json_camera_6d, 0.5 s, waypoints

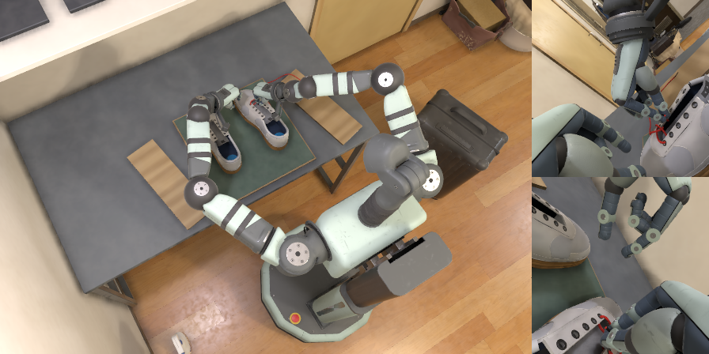R -22 -257 1575, -14 31 94, -81 -58 8, 0, tips 12 36 105, 14 43 105, 5 37 58, -9 34 51. L -101 -250 1518, 14 14 98, -60 80 -2, 9, tips 13 -24 105, 13 -55 106, 5 -37 62, -8 -34 55. Base. Camera 2260, 6 -35 -94
{"right": {"position": [-0.022, -0.257, 1.575], "rotation": [-0.571, 0.750, -0.332, -0.809, -0.583, 0.076], "gripper": 0.000, "thumb": [0.012, 0.036, 0.105], "index": [0.014, 0.043, 0.105], "middle": [0.005, 0.037, 0.058], "ring": [-0.009, 0.034, 0.051]}, "left": {"position": [-0.101, -0.250, 1.518], "rotation": [0.784, 0.589, -0.196, -0.605, 0.796, -0.024], "gripper": 0.009, "thumb": [0.013, -0.024, 0.105], "index": [0.013, -0.055, 0.106], "middle": [0.005, -0.037, 0.062], "ring": [-0.008, -0.034, 0.055]}, "base": [0.000, 0.000, 0.000]}

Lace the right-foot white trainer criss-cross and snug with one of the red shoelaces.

{"right": {"position": [-0.021, -0.261, 1.564], "rotation": [-0.525, 0.731, -0.435, -0.821, -0.571, 0.031], "gripper": 0.000, "thumb": [0.012, 0.043, 0.103], "index": [0.015, 0.037, 0.104], "middle": [0.005, 0.037, 0.058], "ring": [-0.009, 0.034, 0.051]}, "left": {"position": [-0.101, -0.250, 1.518], "rotation": [0.784, 0.589, -0.196, -0.605, 0.796, -0.025], "gripper": 0.009, "thumb": [0.013, -0.024, 0.105], "index": [0.013, -0.055, 0.106], "middle": [0.005, -0.037, 0.062], "ring": [-0.008, -0.034, 0.055]}, "base": [0.000, 0.000, 0.000]}
